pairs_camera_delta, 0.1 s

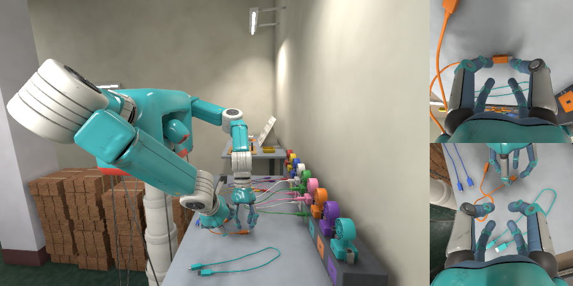R 18 228 639, 26 59 76, 35 68 -65, 34, tips 0 -24 123, 24 0 123, 0 24 123, -24 0 123. L 102 277 757, 5 100 0, 71 -4 71, 40, tips 0 27 123, 26 0 123, 0 -27 123, -27 0 123. Base. Camera 465, -5 -98 -19

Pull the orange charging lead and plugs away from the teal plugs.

R: position x=+0 y=+0 z=+0 grip=+1 thumb thumb_x=+0 thumb_y=+0 thumb_z=+0 index index_x=+1 index_y=+0 index_z=+0 middle middle_x=+0 middle_y=+1 middle_z=+0 ring ring_x=-1 ring_y=+0 ring_z=+0 | L: position x=-1 y=+20 z=+6 rotation rx=+1.4 ry=-3.8 rz=-0.9 grip=-1 thumb thumb_x=+0 thumb_y=-1 thumb_z=+0 index index_x=-1 index_y=+0 index_z=+0 middle middle_x=+0 middle_y=+1 middle_z=+0 ring ring_x=+1 ring_y=+0 ring_z=+0 | base forward=+0 left=+0 turn_left=+0.0
